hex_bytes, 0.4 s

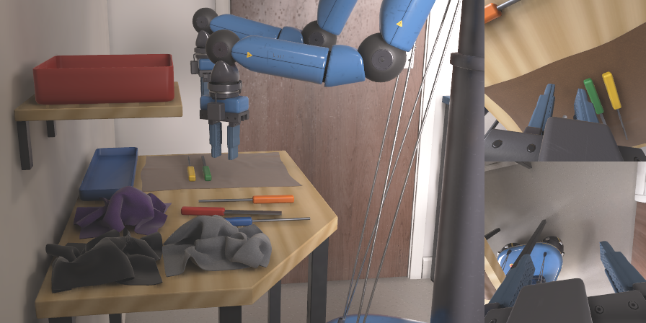R -102 296 1743, 0 100 0, -13 0 99, 94. L -39 330 1277, 0 100 1, -89 0 46, 30. Base. Camera 402, 0 27 96, 100 0 0

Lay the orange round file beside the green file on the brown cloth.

8008008008008008000008FA6607FF7FC808B4AADF800800800
